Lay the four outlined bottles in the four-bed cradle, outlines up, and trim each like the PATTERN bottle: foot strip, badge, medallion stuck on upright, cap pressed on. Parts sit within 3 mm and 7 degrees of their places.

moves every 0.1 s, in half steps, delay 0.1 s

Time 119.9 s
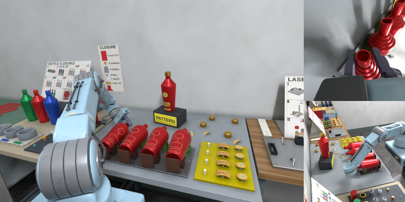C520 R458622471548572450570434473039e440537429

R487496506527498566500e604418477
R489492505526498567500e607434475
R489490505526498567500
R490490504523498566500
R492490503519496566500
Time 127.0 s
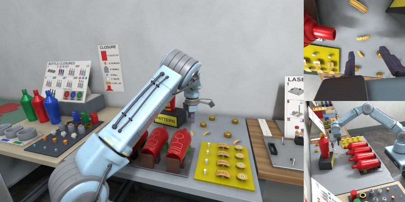C520 R545612458500600499494501600054e521532386

R500536500e499538498
R500538500e499538498
R500534500e499536498
R500520500e496528498
hold
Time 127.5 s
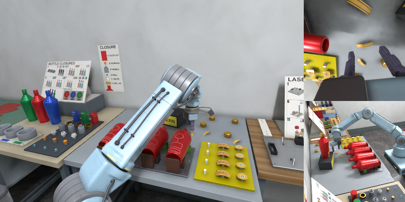C520 R545622458500600499494501600054e521542386

R500500500
hold
hold
hold
R502516503
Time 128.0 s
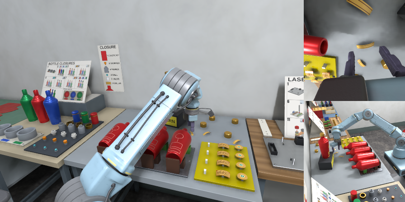C520 R545622458500600499494500600054e521542386

R504532507
R503536505502500499500
R499532503
R499524503
R499518506500500500487
